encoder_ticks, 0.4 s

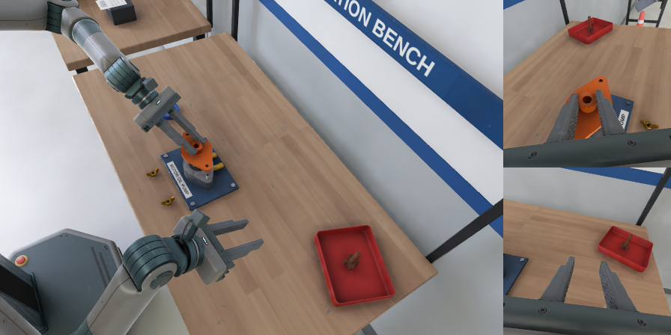R joints 4 32 18 130 -142 81 5, 591 -433 187, 81 6 -58, 8 -100 0, 46. L joints 63 26 -85 110 -144 43 36, 613 -114 133, 42 -70 -57, -86 -52 0, 31. Torso joints 812. Camera 384 -684 910, 35 46 -82, 86 -51 8
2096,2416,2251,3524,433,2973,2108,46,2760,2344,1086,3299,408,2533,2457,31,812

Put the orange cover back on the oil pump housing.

2096,2416,2251,3524,433,2973,2109,46,2752,2344,1086,3292,402,2526,2453,1,812
